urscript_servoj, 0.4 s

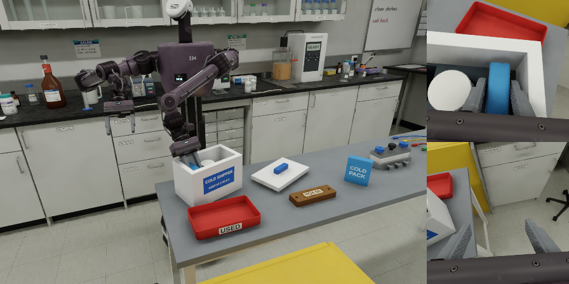R joints 52 67 -43 120 -66 -31 -65, 564 -250 267, 70 12 -70, 16 -99 -1, 80. L joints 94 -11 -124 55 -72 -17 14, 650 31 127, 53 36 -77, 56 -83 0, 36. Torso joints 802. Base. Camera 1545 74 629, -92 3 -40, 5 100 -3
servoj([0.9086, 1.1732, -0.7528, 2.0955, -1.1483, -0.5470, -1.1379]) # right
rq_move(69) # right
servoj([1.6382, -0.1918, -2.1609, 0.9548, -1.2580, -0.2906, 0.2428]) # left
rq_move(172) # left
set_torso([0.802])
set_base([0.000, 0.000, 0.0000])

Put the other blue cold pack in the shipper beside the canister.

servoj([0.9122, 1.1723, -0.7515, 2.0971, -1.1545, -0.5466, -1.1336]) # right
servoj([1.7414, -0.1665, -2.1430, 1.0345, -1.3029, -0.2350, 0.2639]) # left
set_torso([0.801])
set_base([0.000, 0.000, -0.0003])
